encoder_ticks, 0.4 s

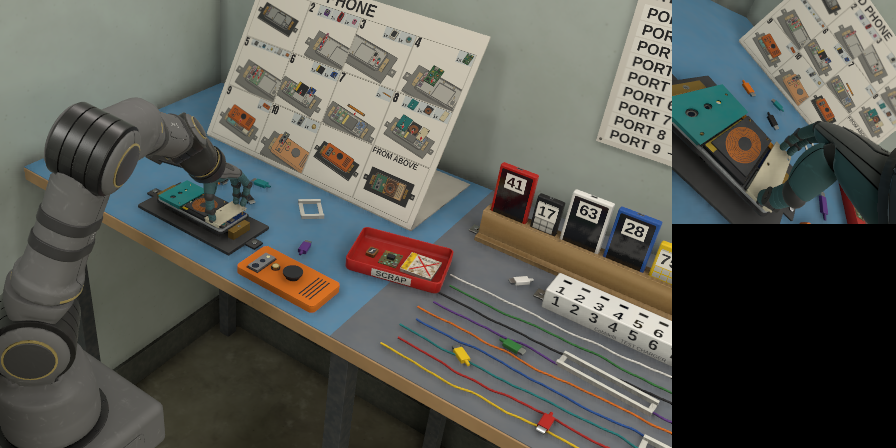R joints 43 18 63 114 -55 31 55, 512 93 49, 1 -2 -100, 100 0 1, 57, tips 12 6 104, 18 74 105, 3 77 105. Torso joints 404. Base. Camera -326 -687 804, 69 45 -56, 58 -81 7
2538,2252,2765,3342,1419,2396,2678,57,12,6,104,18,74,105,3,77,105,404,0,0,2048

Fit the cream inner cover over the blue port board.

2523,2259,2748,3347,1399,2389,2697,42,13,17,104,17,66,105,4,71,105,404,0,0,2048
